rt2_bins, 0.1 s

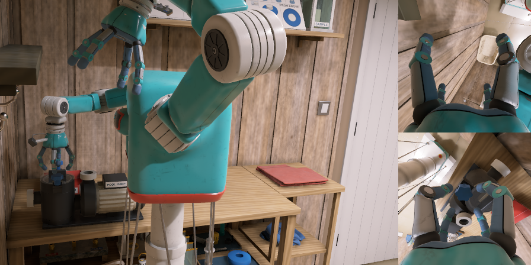R 359 -280 243, 0 0 -100, -1 -100 0, 60, tips 0 -36 123, 37 0 123, 0 37 123, -37 0 123. L 176 329 633, 40 14 -91, -43 -84 -32, 126, tips 0 73 123, 73 0 123, 0 -73 123, -73 0 123. Base. Camera 147 1075 709, -20 -95 -23, -98 19 6

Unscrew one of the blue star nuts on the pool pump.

0 128 127 121 128 128 122 150 128 129 128 126 128 127 128 125 127 130 128 127 128 128 128 128 128 128 0 128 128 128 128 128 128 128 128 128 128 128 128 128 128 128
